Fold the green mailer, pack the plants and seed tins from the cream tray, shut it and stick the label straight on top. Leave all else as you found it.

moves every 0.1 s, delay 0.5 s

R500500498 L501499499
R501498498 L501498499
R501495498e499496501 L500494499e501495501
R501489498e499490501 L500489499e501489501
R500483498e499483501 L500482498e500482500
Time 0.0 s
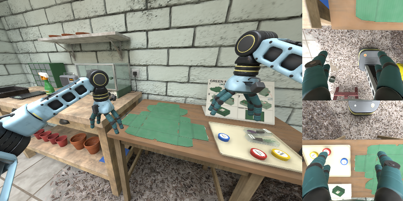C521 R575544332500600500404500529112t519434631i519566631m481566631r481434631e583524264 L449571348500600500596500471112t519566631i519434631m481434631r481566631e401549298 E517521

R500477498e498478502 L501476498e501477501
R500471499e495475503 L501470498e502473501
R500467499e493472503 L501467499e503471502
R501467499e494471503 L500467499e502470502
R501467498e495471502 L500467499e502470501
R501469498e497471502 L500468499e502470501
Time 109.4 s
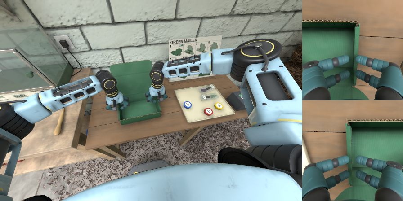C554 R508628343500600500403500476008t519488609i519512609m481513609r481487609e573542314 L454628329500600500403500476008t518511609i519488609m481488609r481512609e400565275 E488554

Rt500502498i500497498m500498498r500502498 Lt500498498i500504498m500503498r500496498
Rt500502498i500496498m500497498r500503498
Lt500498499i500503498m500503498r500497498
R501499498i500497498 Lt500498499
L499499497
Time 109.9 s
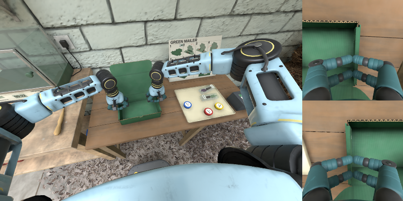C554 R508628342500600500403500476000t519494609i519506609m481506609r481494609e573542314 L454628329500600500403500476000t519506609i519493609m481493609r481506609e400565275 E488554

Rr500502499
Ri500498498 Li500502498r500498498
Rt500501499m500498499 Lt500499499m500502498
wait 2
R501506499 L500506499
R501511499 L500511499
R501513499 L500514499
R500512499t500501499e494505502 L500512499i500502499r500499499
R500511499t500503498i500496496m500496496r500504497e493503502 L500511499i500501499r500499499
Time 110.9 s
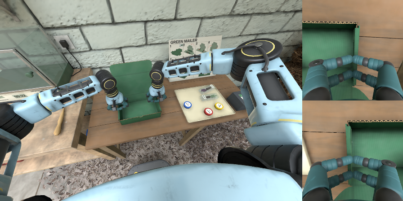C554 R508628342500600500403500476000t519494609i519506609m481506609r481494609e573542314 L454628329500600500403500476000t519506609i519493609m481493609r481506609e399565275 E488554

R500513499t500506495i500489491m500489491r500510492e494506502 L500513499t500496497i500508494m500508494r500493495
R500512499t500510493i500484486m500484485r500514488e497506501 L500513499t500492495i500514489m500514489r500488491
Lt500491494i500516486m500516486r500486489
Rm500485487r500513491 Lr500487491
Rt500509496 Lt500492496
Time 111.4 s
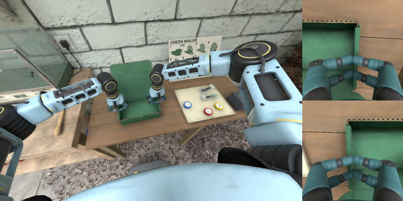C554 R508631343500600500403500476000t519495607i519506609m481506609r481494607e572544315 L454631329501600500403501476000t519505607i519493609m481493609r481505607e400567276 E488554

Lm500515487
hold
hold
hold
R499489499 L501489500
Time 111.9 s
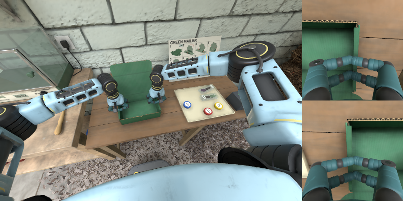C554 R508632344500600500403500476000t519496605i519505607m481505607r481496605e571544316 L453632330500600500403501476000t519504604i519494607m481494608r481504604e400567277 E488554

R502470498 L499471498
R514459497i500484487 L489459491t500491495i500515487r500487491
R529455493i500484486e532476487 L477455481m500516486
R543461490t500509493 L466461471i500516486
R548468490 L461468469
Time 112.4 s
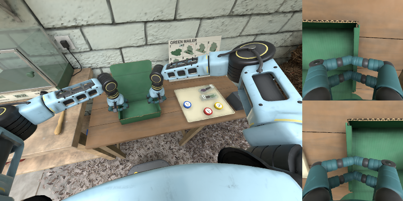C554 R508632343500600500403500476000t519496606i519506608m481505608r481496605e572544316 L453632330501600500403501476000t519504605i519494607m481494608r481504605e400567276 E488554

R538480493r500513489 L469480477m500516485r500487489
L481489487
Rt500507494i500486487m500487488r500511491
Rt500504497i500490492m500491493r500507495 Lt500494496i500512490m500512489r500490493
Rt500501499i500495495m500496496r500502498 Lt500498498i500507493m500507493r500495496
